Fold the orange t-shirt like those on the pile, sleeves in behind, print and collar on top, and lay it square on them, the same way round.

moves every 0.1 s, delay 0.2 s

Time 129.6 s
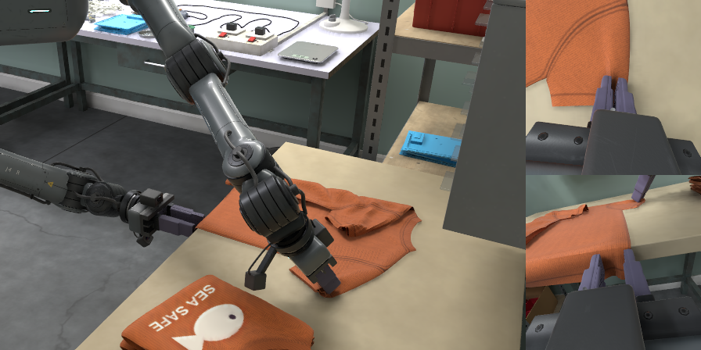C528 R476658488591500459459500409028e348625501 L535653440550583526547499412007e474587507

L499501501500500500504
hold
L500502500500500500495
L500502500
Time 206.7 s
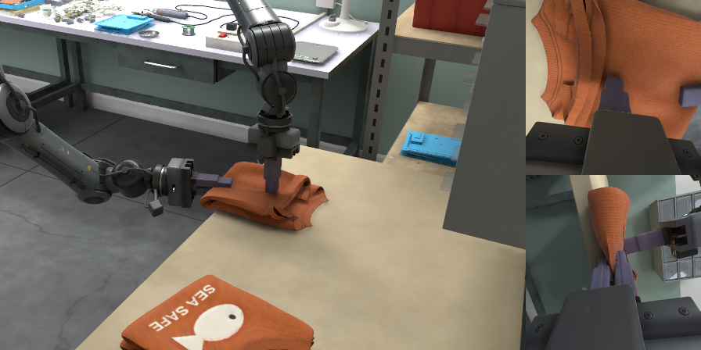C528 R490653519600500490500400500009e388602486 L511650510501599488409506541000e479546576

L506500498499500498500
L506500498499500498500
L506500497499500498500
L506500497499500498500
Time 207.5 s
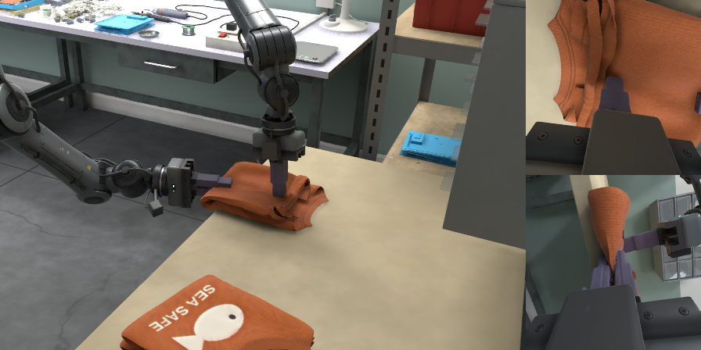C528 R490653519600500490500400500009e388602486 L515651508507599485409512540000e478547575

L505499497499500498500
L505499497499500497500
L506499497499500497500
L506499498498500498500
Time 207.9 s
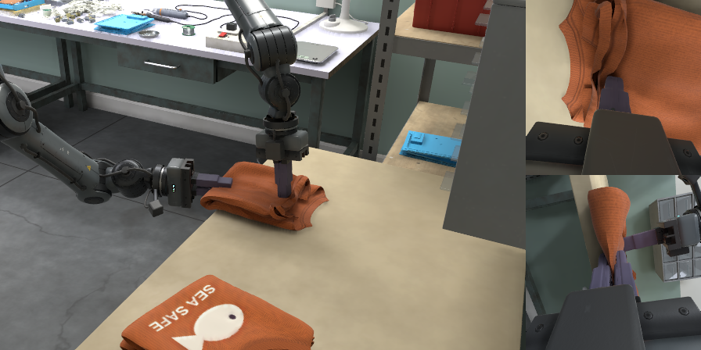C528 R490653519600500490500400500009e388602486 L518651507510598484410516540000e478547575

L506500498498500498500
L506500498499500497500
L506499497499500497500
L505499497499500498500
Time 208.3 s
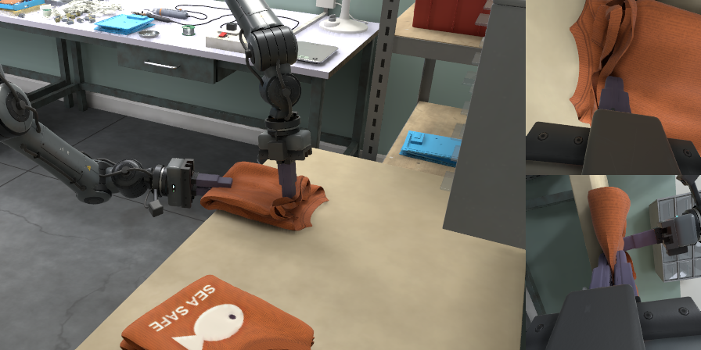C528 R490653519600500490500400500009e388602486 L520650506514597482411521540000e479547576

L506500498499500498500
L506500497499500497500
L505500497499500497500
L505500497499500498500
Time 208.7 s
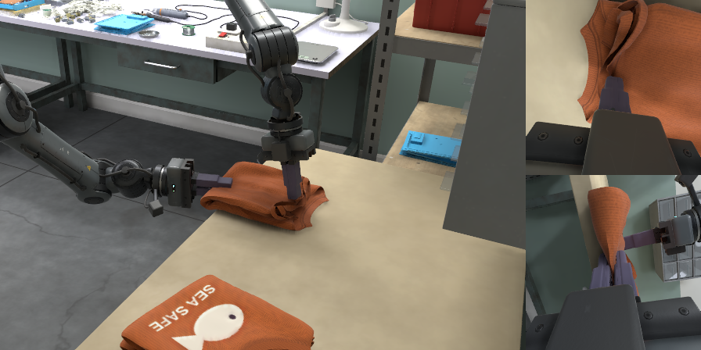C528 R490653519600500490500400500009e388602486 L523650504518596480411525539000e478548575

L506500498499500498500
L506500498499500498500
L505500497499500498500
L505500497499500497500
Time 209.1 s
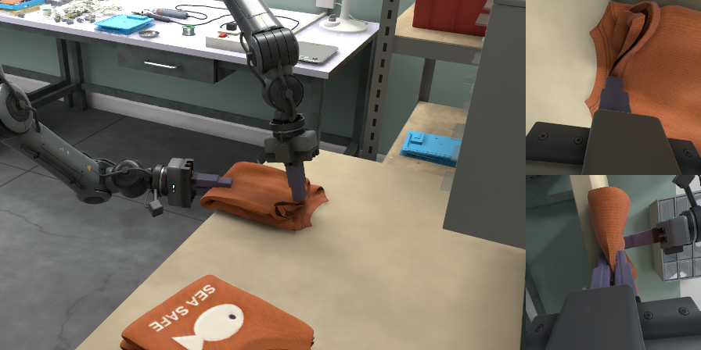C528 R490653519600500490500400500009e388602486 L525650503521595479412528539000e478548575

L506499497499500497500
L506499498499500498500
L506499497499500498500
L506500497499500498500
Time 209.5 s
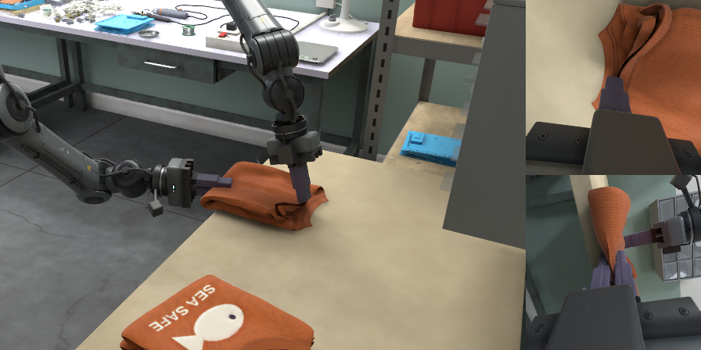C528 R490653519600500490500400500009e388602486 L528650502525594477414532539000e477549574

L505500498499500498500
L506499498499500498500
L506499498499500498500
L505499497499500498500
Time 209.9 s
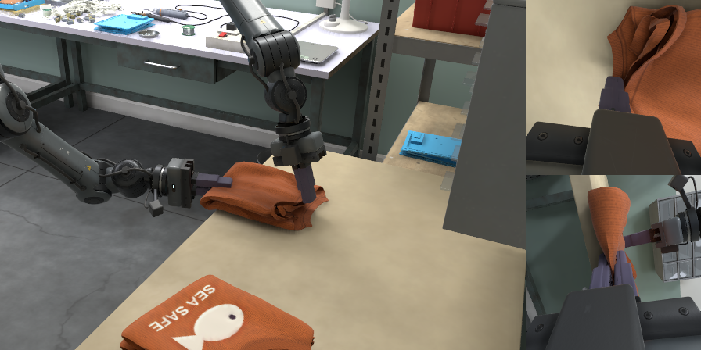C528 R490653519600500490500400500009e388602486 L530650501528593476415535538000e476549574

L505498497499500498500
L505498498499500498500
L505498498499500498500
L505497498499500498500
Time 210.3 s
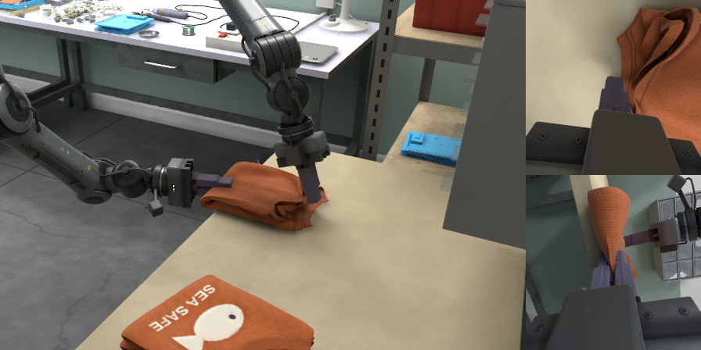C528 R490653519600500490500400500009e388602486 L533649500530592474416538538000e476550573

L503495498499500497500
L502494499
L502494500499500498500
L502494500
